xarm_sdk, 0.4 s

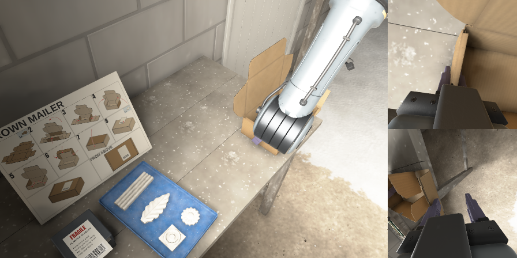R 207 -238 824, 0 49 -87, -1 -87 -49, 62. L 214 164 800, 34 2 -94, 0 -100 -2, 14. Base. Camera -89 857 1630, 45 -50 -74, -72 -69 3
right.set_servo_cartesian([207.1, -237.6, 823.6, -150.7, -0.1, -0.4])
right.set_gripper_position(560)
left.set_servo_cartesian([214.0, 163.8, 800.5, -178.9, -19.9, -0.3])
left.set_gripper_position(125)
base.move(0.0, 0.0, 0.0)

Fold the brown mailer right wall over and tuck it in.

right.set_servo_cartesian([206.7, -178.9, 811.9, -137.7, 0.3, -0.3])
right.set_gripper_position(565)
left.set_servo_cartesian([214.6, 164.5, 795.6, -178.1, -20.7, -0.6])
left.set_gripper_position(83)
